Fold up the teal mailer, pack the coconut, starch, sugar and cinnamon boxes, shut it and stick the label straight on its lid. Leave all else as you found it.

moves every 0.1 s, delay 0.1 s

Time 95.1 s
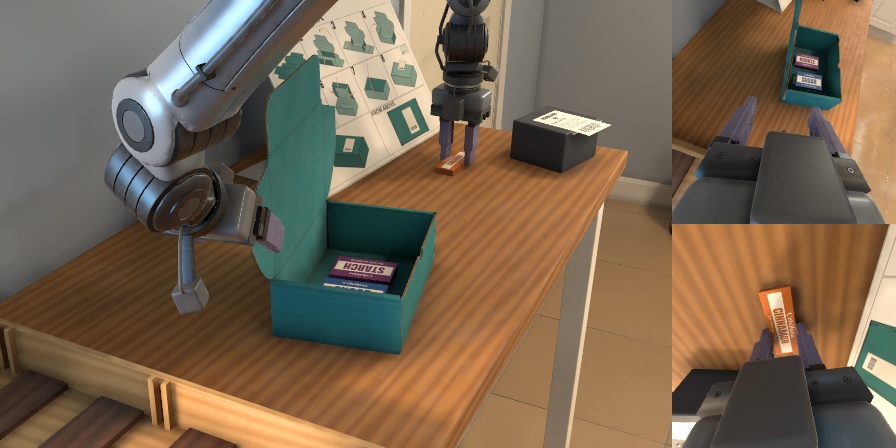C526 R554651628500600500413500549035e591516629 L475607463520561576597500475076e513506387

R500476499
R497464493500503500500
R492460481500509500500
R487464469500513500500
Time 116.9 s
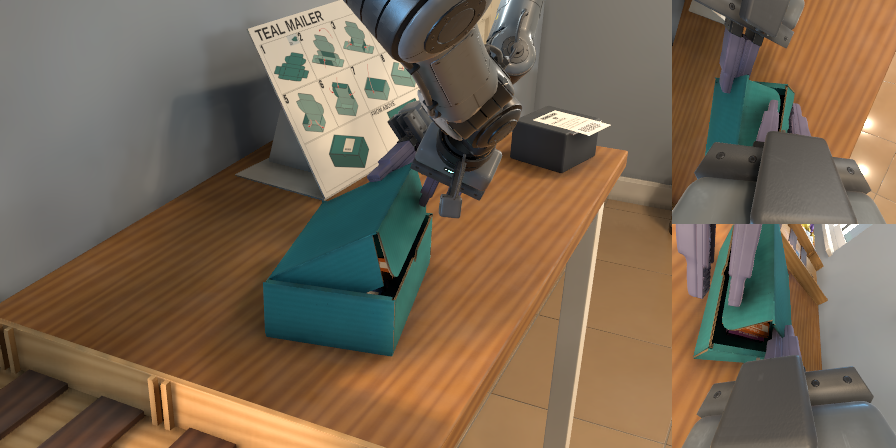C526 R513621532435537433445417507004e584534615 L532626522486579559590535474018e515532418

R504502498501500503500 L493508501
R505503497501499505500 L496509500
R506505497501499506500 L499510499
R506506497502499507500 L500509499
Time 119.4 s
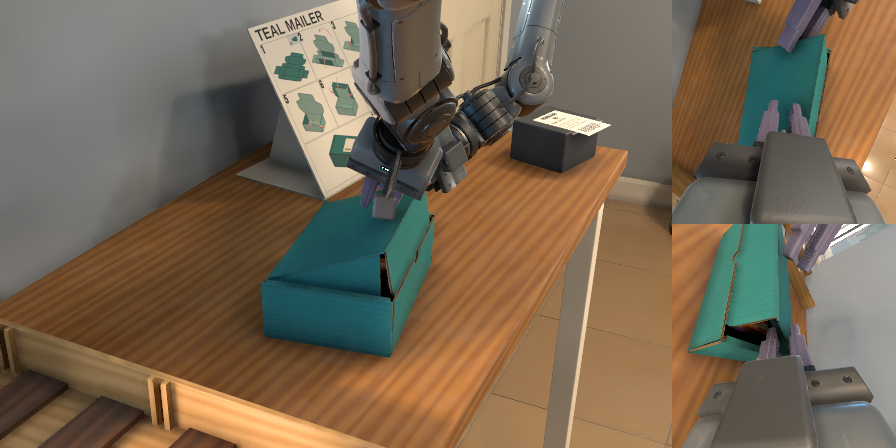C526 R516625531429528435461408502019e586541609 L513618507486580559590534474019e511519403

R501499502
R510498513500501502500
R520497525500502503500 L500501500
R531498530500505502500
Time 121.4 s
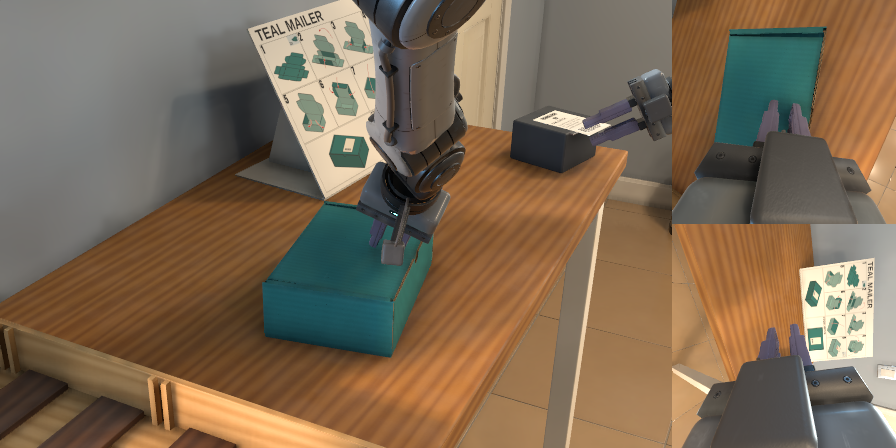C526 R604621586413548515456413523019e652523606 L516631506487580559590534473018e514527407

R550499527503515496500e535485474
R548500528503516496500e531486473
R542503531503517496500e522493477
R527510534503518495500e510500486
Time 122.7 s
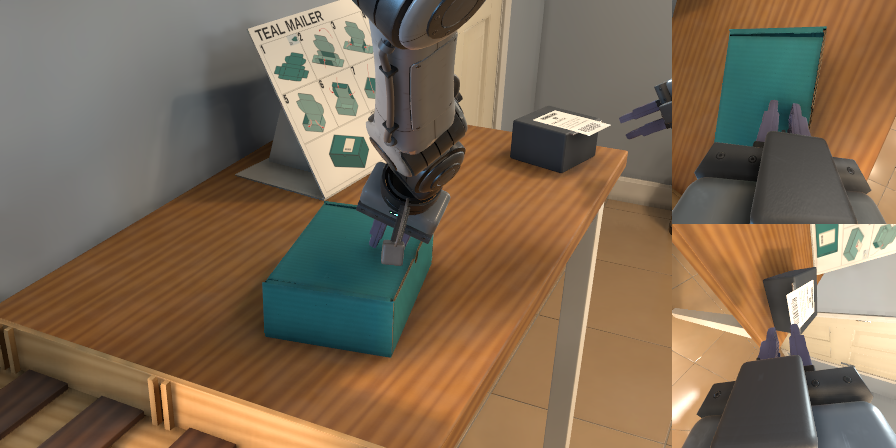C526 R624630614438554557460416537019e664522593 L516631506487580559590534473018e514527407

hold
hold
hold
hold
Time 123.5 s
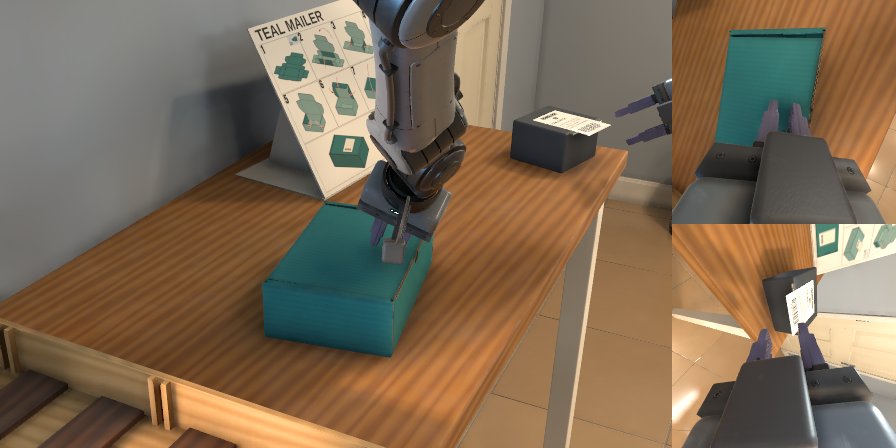C526 R621631616438554557460416537040e662523594 L517629506487580559590534473019e513525405

R483503516500502500500 L499479500
R485502515 L500488500
R486501513 L500496500
R492500509
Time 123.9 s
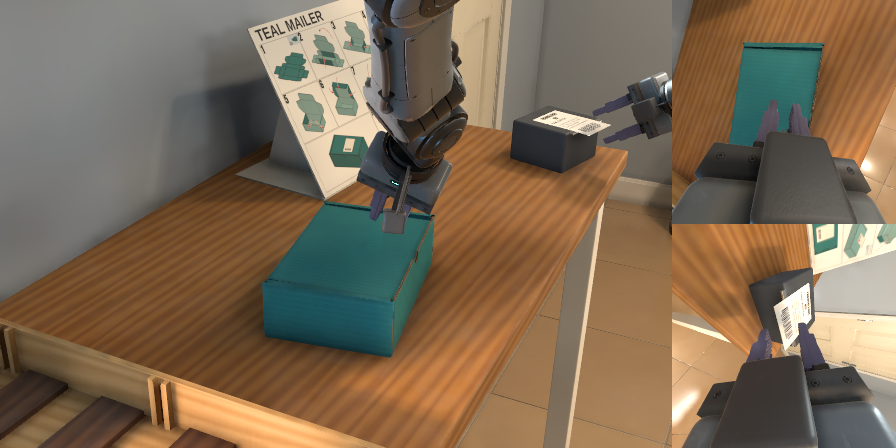C526 R615632622440554559461416538040e660523597 L516621506487580559590535473019e512522403

R498500503
hold
hold
R500500500500500500460
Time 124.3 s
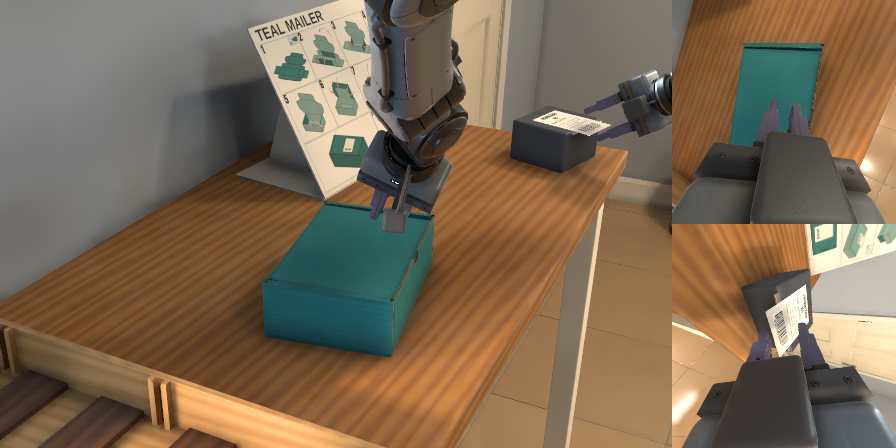C526 R613632625440554559461416538040e659523598 L516621506487580559590535473019e512522403

hold
hold
hold
hold
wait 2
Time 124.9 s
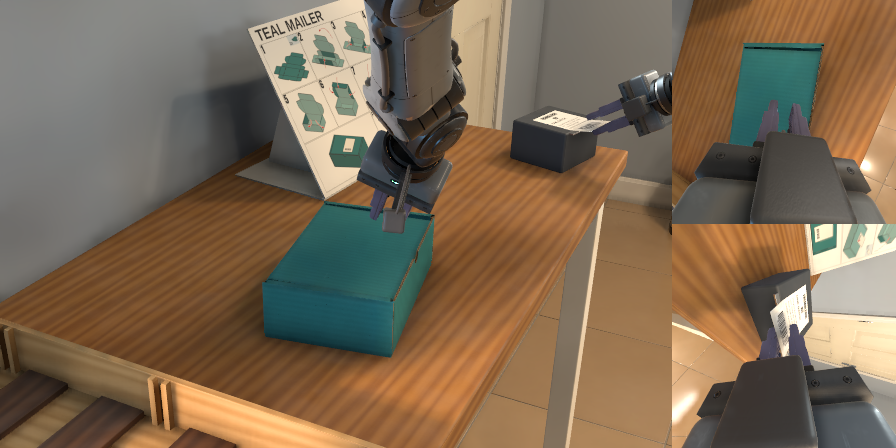C526 R613632625440554559461416538010e659523598 L516621506487580559590535473019e512522403

hold
R502504498 L499501498500500499500e497497502
R501498499 L490500494498500496500
R500490500 L478499488495500494500
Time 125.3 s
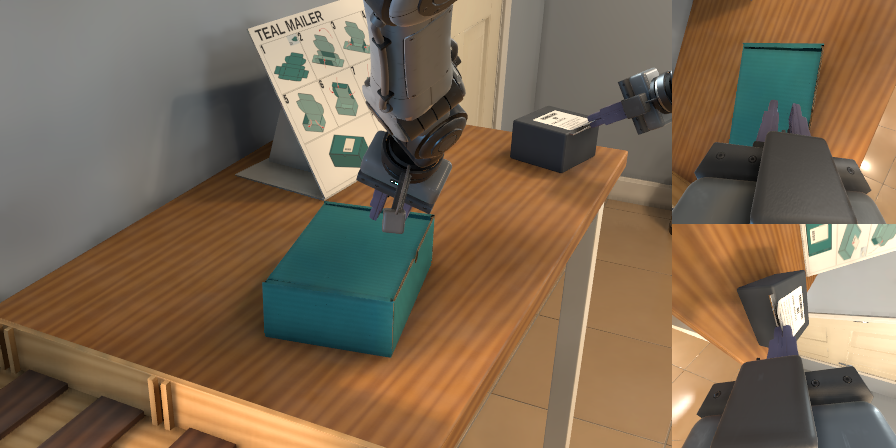C526 R612631625439553559462415536000e659522599 L516622505488580559590533473019e511520403

R498481502 L468498484493499492500
R496475504 L464499482492499489500
R495470505 L463499480491499489500
R494467503 L464498481492499489500e488483512
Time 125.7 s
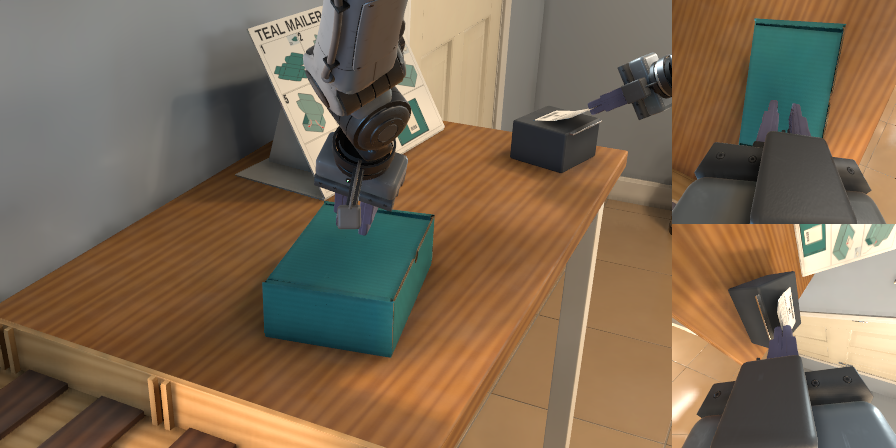C526 R611623626440554559461416538000e659516604 L504621499497586551594520472019e508515404

R492466493500499500500 L470499484493500491500
R487469480500498500500 L476499488494500493500
R478481468500496500500 L488500493
R469494461500495500500e500513494 L496500498
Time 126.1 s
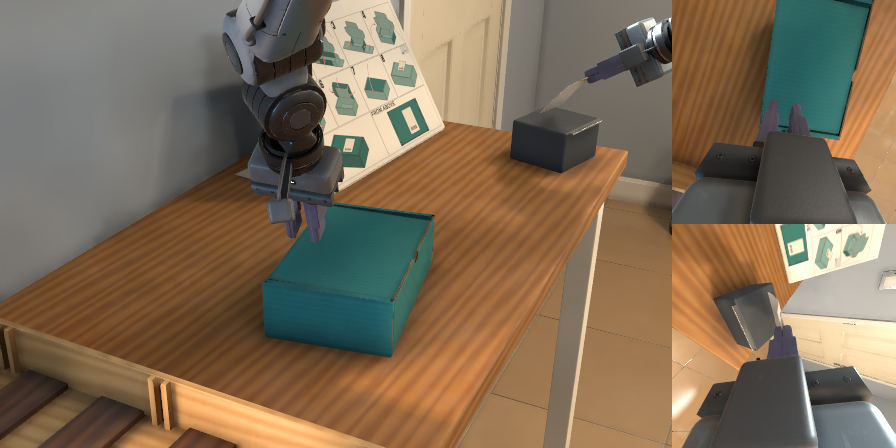C526 R606608621439555557460417538000e657505612 L490620492510591541596503472019e504509409

R464500458501495500500
R463500458500495500500
R464500458499495500500
R464500459500495500500
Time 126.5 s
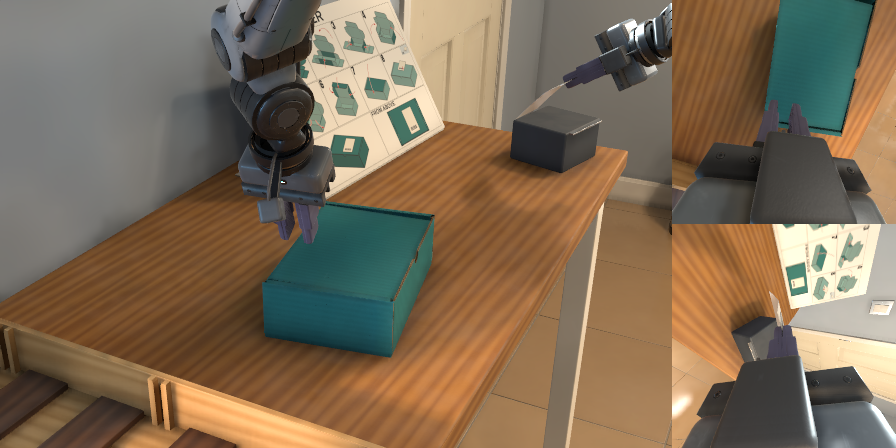C526 R591607602435555553457417534000e659515605 L489620492510591541596503471019e503509409

R464501458500495500500
R464500458500495500500
R465500458499495500500
R464500458499495500500
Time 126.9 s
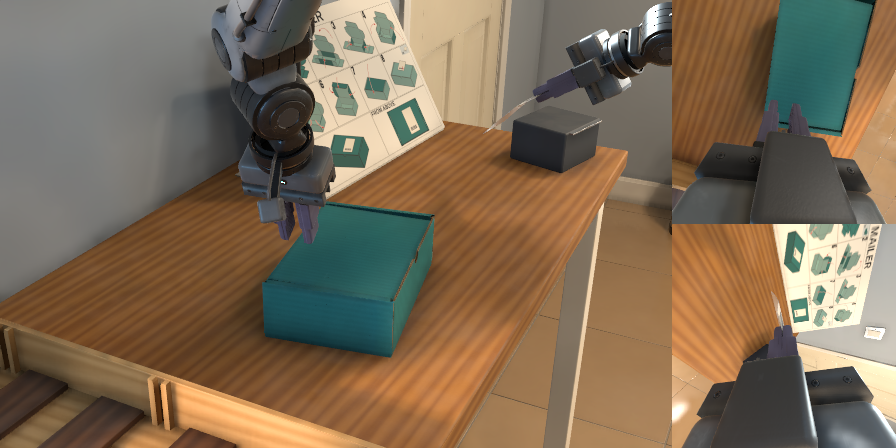C526 R577608586432555549454417531000e659524597 L489621492509591541596503471019e503509409

R464500458500495500500e490529475
R464500459500495500500
R465500459500495500500
R465500458499495500500
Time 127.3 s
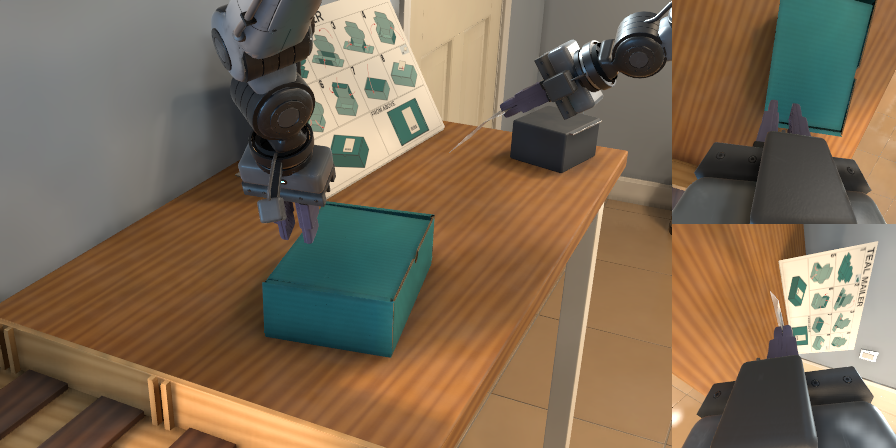C526 R559608565429556543452417528000e654540581 L489621492509591541596503471019e503509409

R465500458499495500500
R465500459500495500500
R465501459500495500500
R465500458499495500500
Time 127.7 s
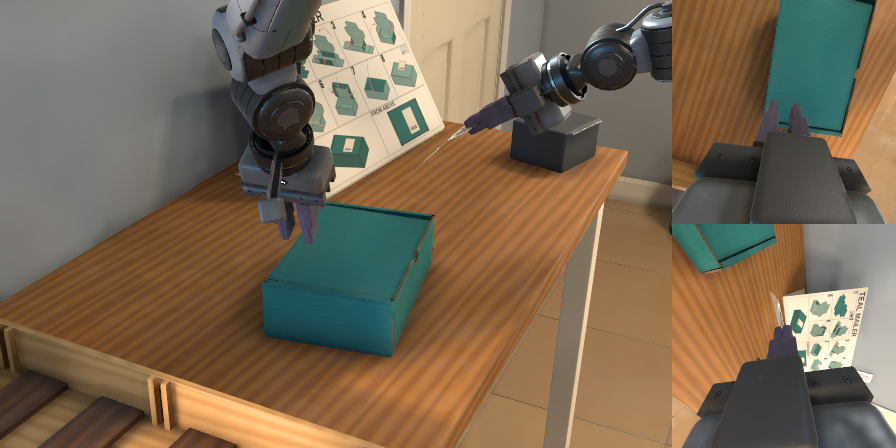C526 R543608547426556537450417524000e646551566 L489621492509591541596503471019e504509409

R465500458499495499500
R465500458500495499500
R465500459500495500500e470515471
R465500459499495500500
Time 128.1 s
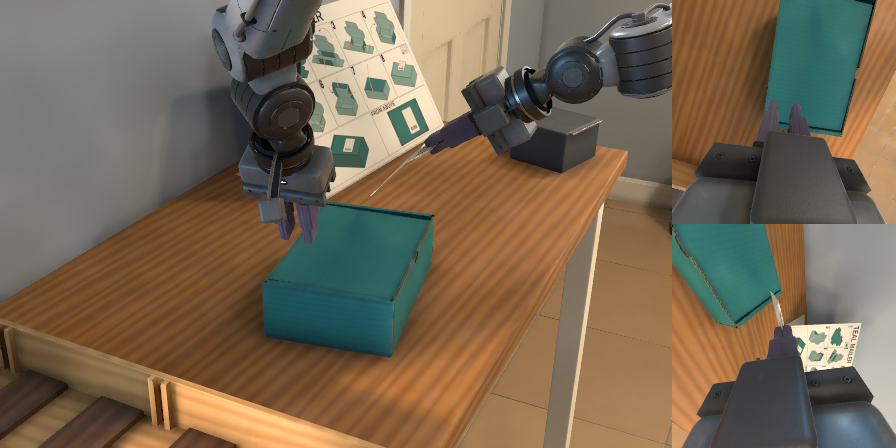C526 R528608528424557531447418521000e634558552 L489621492509591541596503471019e503509409

R464501459499495500500
R466504460500495499500
R476514470500496499500
R487522483
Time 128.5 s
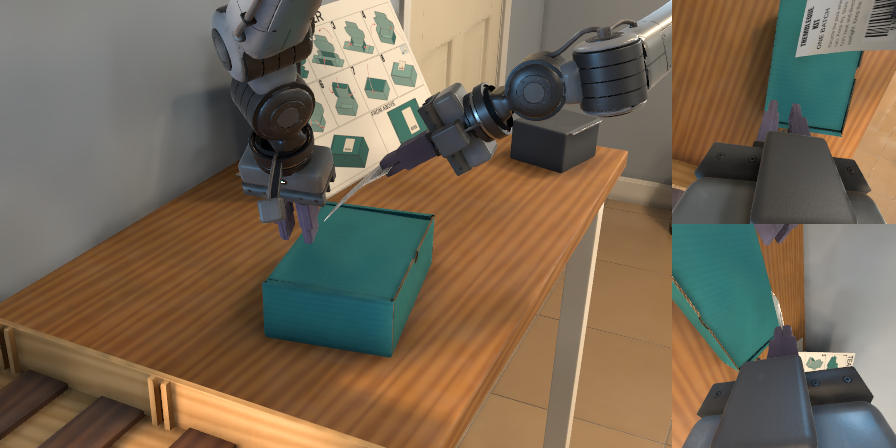C526 R514608512422557526446418518000e623561542 L489621492509591541596503471019e503509409

R495517494
hold
hold
hold
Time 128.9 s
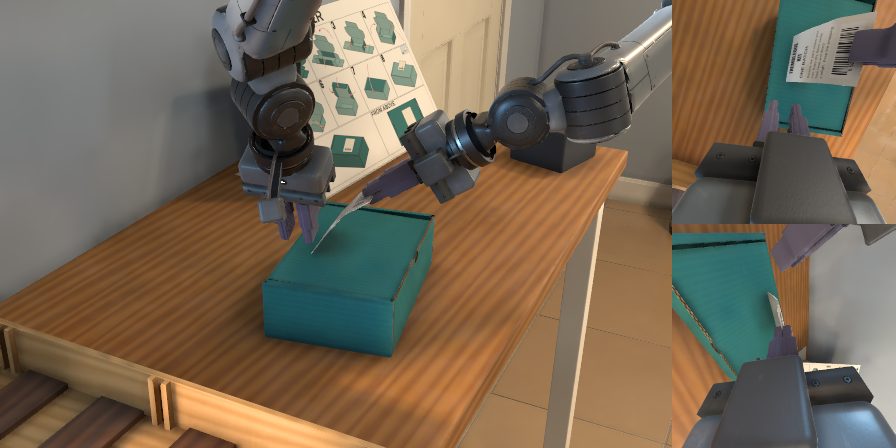C526 R510615508422557525445418517000e619561538 L489621492509591541596503471019e503509409

R501504500
R502509499
R505514498 L500499500
R509519497
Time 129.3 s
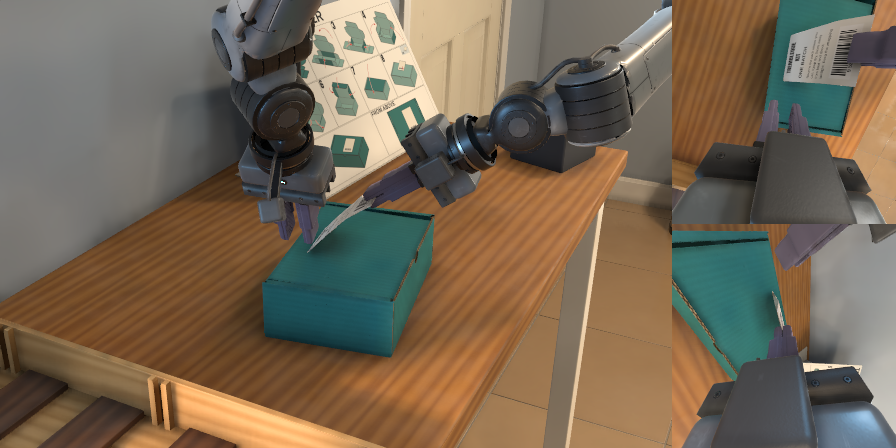C526 R511617507422557525445418517000e619561538 L489621492509591541596503471019e503509409

R510522497
R509521497 L502501502
R506518498 L507504514
R504515499 L514507529
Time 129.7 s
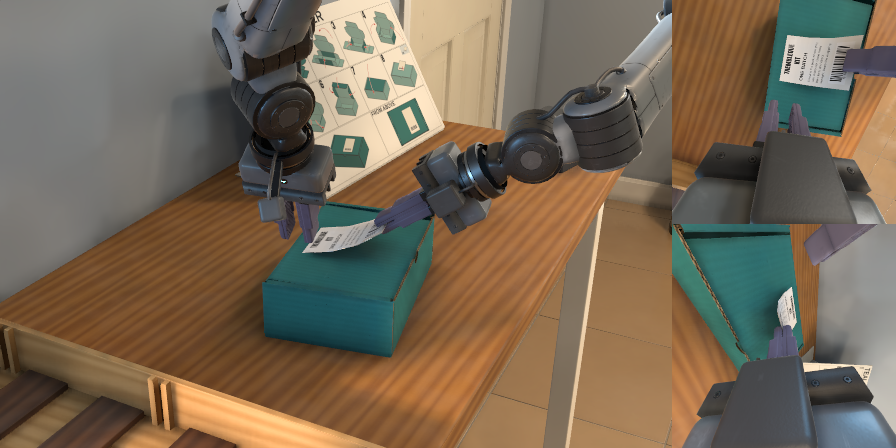C526 R514625506422557525445418517000e619561537 L490620492509591541596503471019e503509409

R502510501 L519510540
R502507500 L520512541e501514533
L517516534e503514532
L511521522
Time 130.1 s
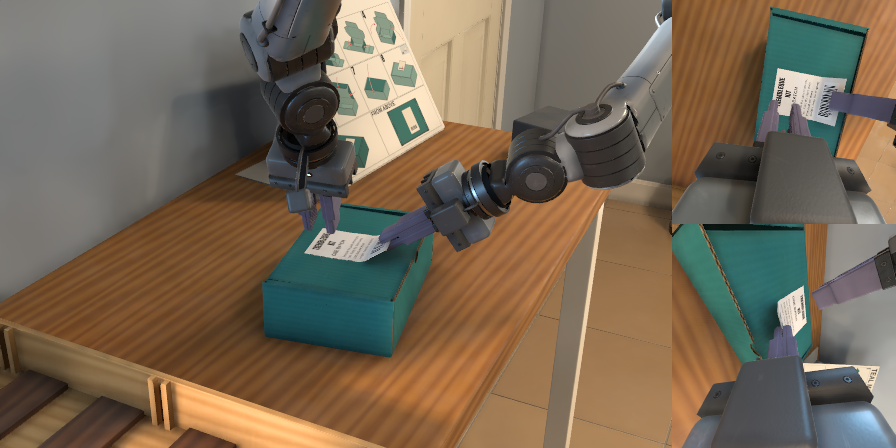C526 R516631506422557525445418517000e618561536 L498625509510591541596503471019e504516424

L505520510
L501515503
L500508499
R500500500
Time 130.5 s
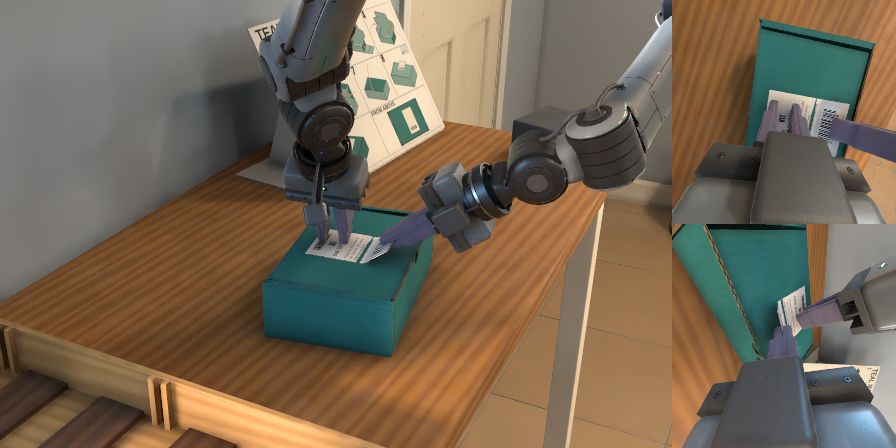C526 R516631506422557525445418517000e618561536 L500632513510591541596503471019e506520429

hold
hold
R500500500500500500510
R500500500500500500508
hold
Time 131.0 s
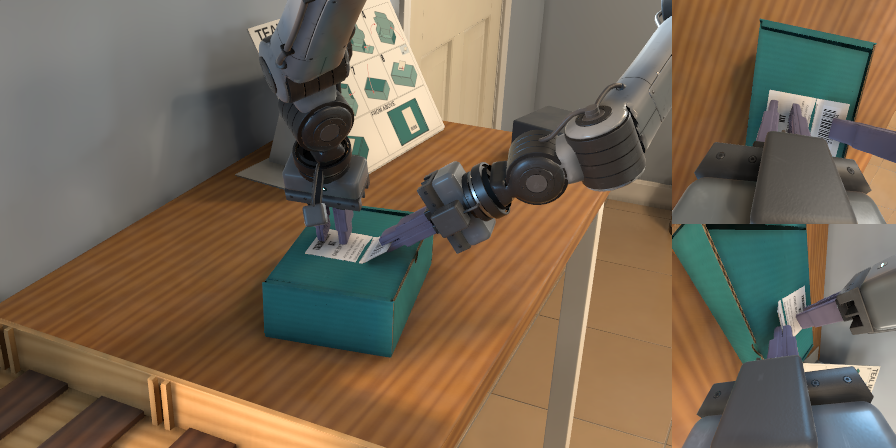C526 R516631506422557525445418517000e618561536 L500632513510591541596503471019e506520429

hold
hold
hold
R501499500
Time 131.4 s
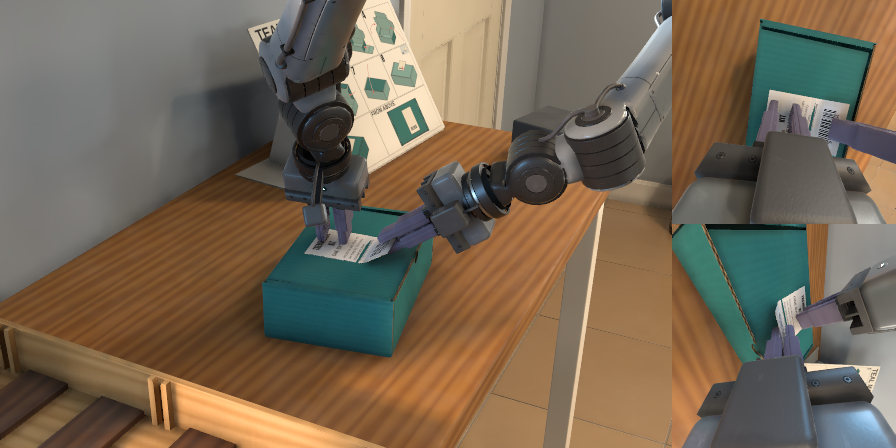C526 R516631506422557525445418517006e618561536 L500632514510591541596503471019e506520428

R501498500
R508498498
R519498494
R527498496 L502499499
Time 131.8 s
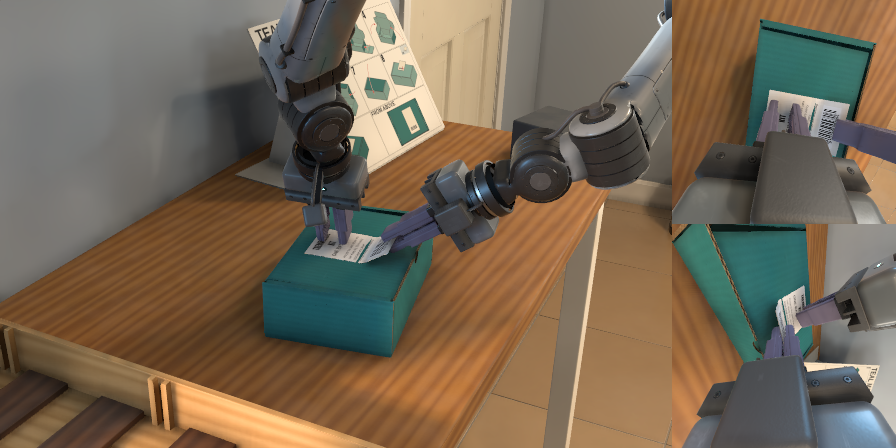C526 R518630505422557525445418517006e619560536 L500632514510591541596503471019e506520429

R528496502 L505486498
R526492513 L515480496
R524487526 L529487491e498494481
R526486535 L534501490
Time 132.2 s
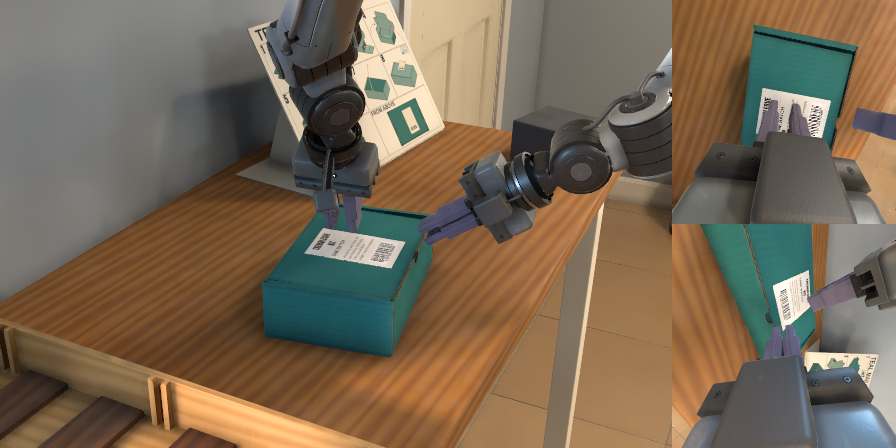C526 R530627508422557525445418517006e628559540 L504627512509591541596503472019e505518425

R527485537 L524513493
R522486532 L511517497
R518489526 L504516499
R512493517e509493521 L500510499
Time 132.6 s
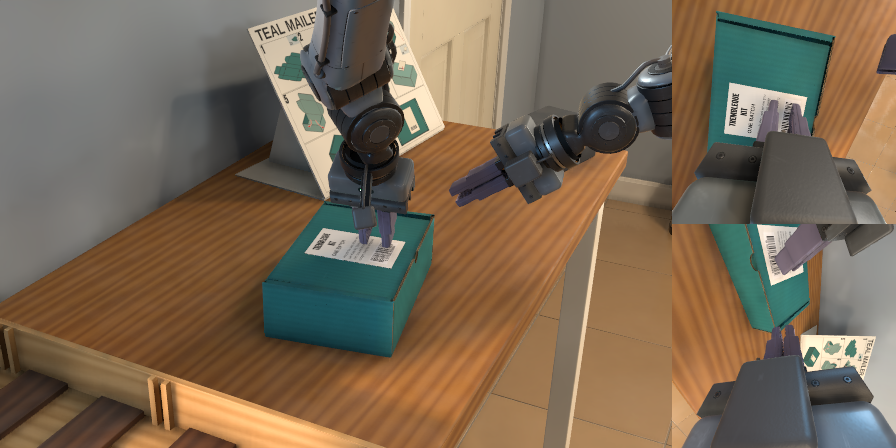C526 R541620524422558525445418517006e642554558 L513632509509591541596503471019e507522422

R505497508 L500505499
hold
R500501500500500500500
hold
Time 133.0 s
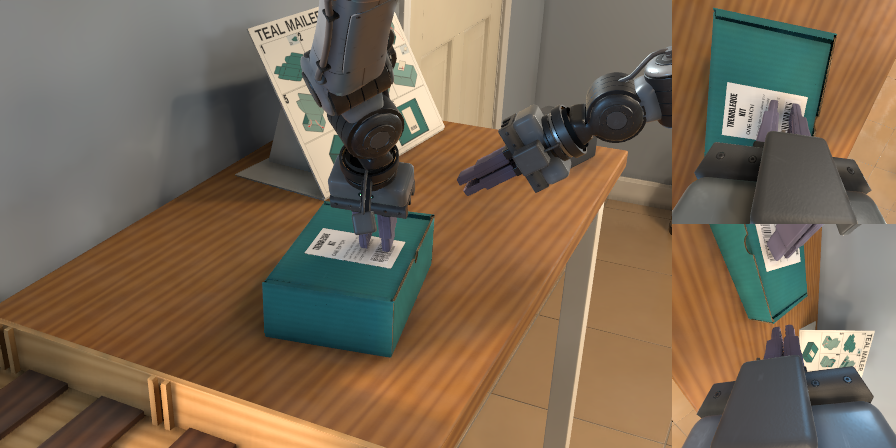C526 R542619526422557525445418517006e642553561 L513632509510590541596503471019e507522422

R500500500500500500540 L500497499500500500540
R500500500500500500540 L500482498500500500540
R500500499500500500540 L498469491500500500540
R500500500500500500540 L495467475499500500540e493474471
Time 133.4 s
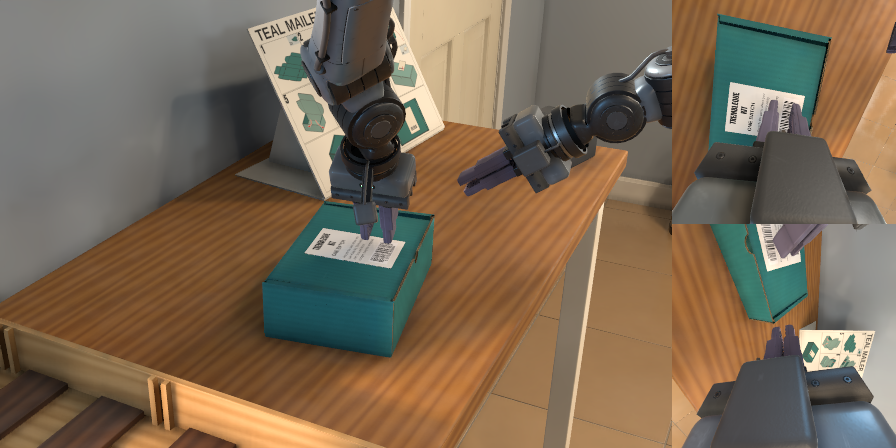C526 R543619526422557525445418517009e642554561 L514627509510590542596503471025e506520420

R500500499500500500540 L495471463500500500537e496473463
R500500500500500500540 L495474457
R500500500 L495475455500500499500
L494476455
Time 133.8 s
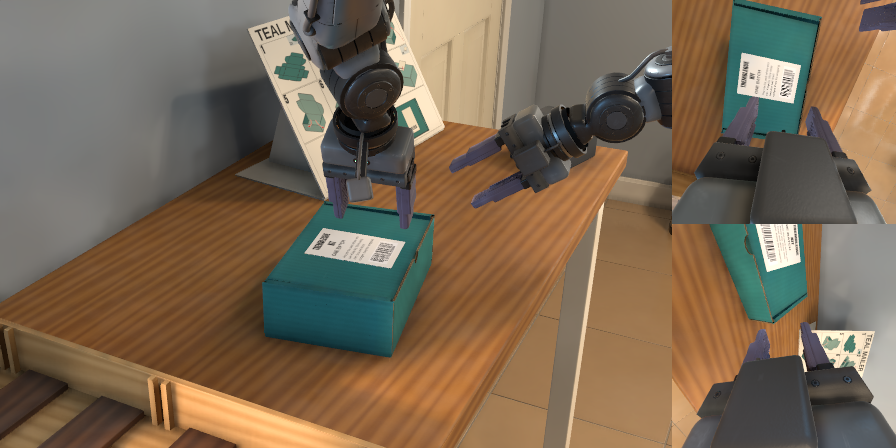C526 R543619526422557525445418517047e642554561 L511614492509591541596503472070e505509404

L494478459
L496482466e511479470
L497489477
L498495491
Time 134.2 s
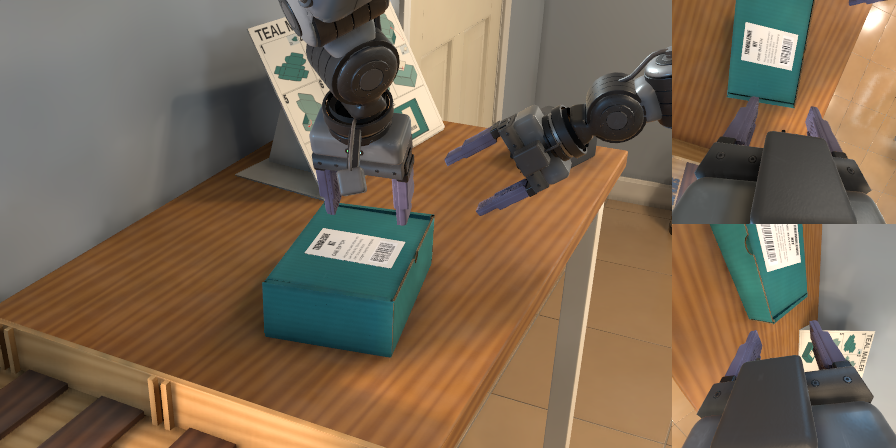C526 R542619526422557524445418517070e642553561 L509605474510591541596503472070e511498385

hold
hold
hold
hold
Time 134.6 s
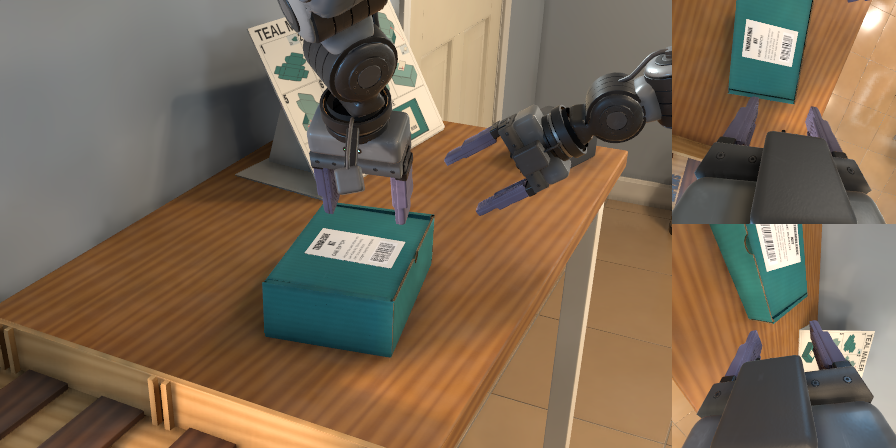C526 R542619526422557525445418517070e642553561 L509605474510591541596503472070e511498385

hold
hold
hold
hold
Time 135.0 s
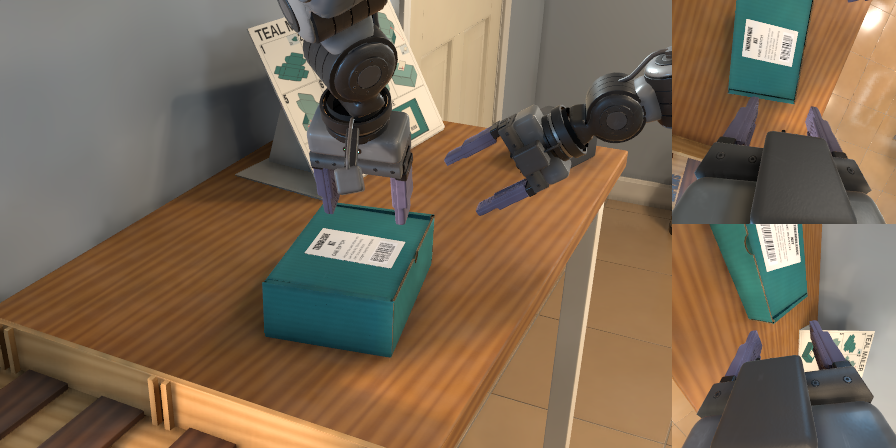C526 R542619526422557525445418517070e642553561 L509605474510591541596503472070e511498385

hold
hold
hold
hold
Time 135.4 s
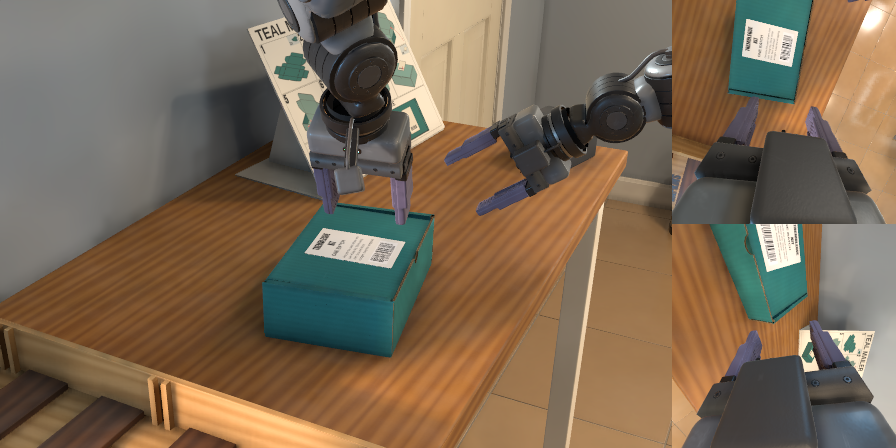C526 R542619526422557525445418517070e642553561 L509605474510591541596503472070e511498385

done
